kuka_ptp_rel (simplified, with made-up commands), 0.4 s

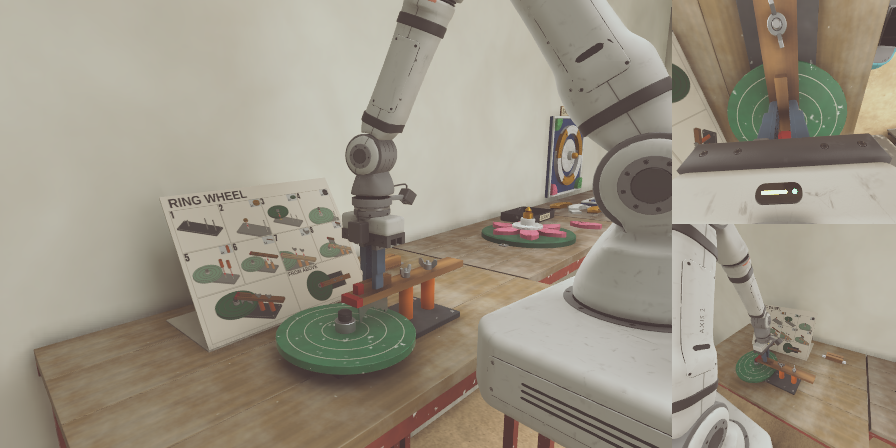R joints -20 24 131 1 25 104, 423 133 112, 0 0 -100, -100 -10 0, 13. Torso joints 534. Base. Camera -136 612 370, 80 -57 -20, -59 -81 -3

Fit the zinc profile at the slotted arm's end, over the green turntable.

PTP_REL {A1 0.00, A2 -0.10, A3 0.01, A4 -0.01, A5 0.09, A6 0.01}
GRIP(40.1)
